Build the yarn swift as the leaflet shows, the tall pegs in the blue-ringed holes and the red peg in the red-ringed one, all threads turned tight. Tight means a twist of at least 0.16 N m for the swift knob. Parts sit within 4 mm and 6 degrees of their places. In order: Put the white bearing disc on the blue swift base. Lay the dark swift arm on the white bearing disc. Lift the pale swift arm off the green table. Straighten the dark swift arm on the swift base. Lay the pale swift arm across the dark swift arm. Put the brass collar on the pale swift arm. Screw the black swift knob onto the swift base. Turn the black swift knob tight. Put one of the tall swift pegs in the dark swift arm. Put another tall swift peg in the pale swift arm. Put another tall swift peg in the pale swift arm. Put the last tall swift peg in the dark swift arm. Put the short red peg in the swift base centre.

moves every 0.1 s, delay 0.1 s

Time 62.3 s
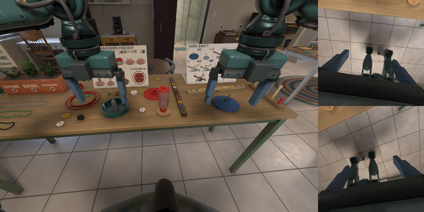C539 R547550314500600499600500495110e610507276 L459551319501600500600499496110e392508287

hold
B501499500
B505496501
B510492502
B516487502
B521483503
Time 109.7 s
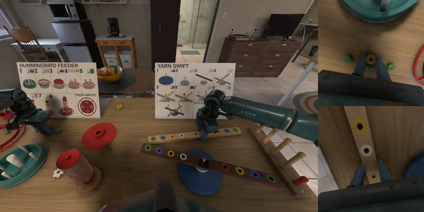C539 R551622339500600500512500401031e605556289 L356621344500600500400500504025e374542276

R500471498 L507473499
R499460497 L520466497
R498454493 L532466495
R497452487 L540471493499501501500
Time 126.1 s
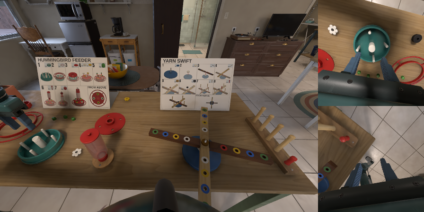C539 R626593277500600500574500433048e627534202 L366589325500600500400500504052e365537251

L447505487
L447508486
L448513486
L450519487
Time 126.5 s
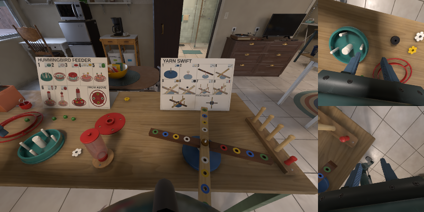C539 R626593277500600500574500433048e627534202 L343592318500600500400500504052e364539246

L456527489
L464535492
Re499500500 L476537495e502499514
L488532498
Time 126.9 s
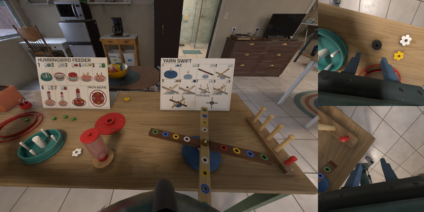C539 R626593277500600500574500433048e627534202 L325605313500600500400500504052e365539250

L497520500
L500510500
hold
hold
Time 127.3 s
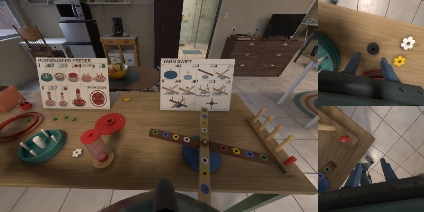C539 R626593277500600500574500433048e627535202 L324612313499600500400499505052e365540253

hold
L498502493500499499500
L497506488
L497513489
L499518495
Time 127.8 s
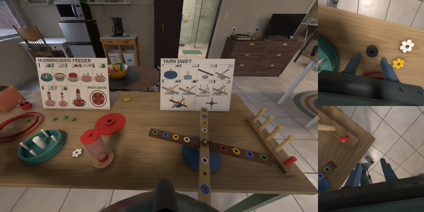C539 R626593277500600500574500433048e627535202 L323613310500600500400500504052e365540251

L500519499
L500516500
L500509500
hold
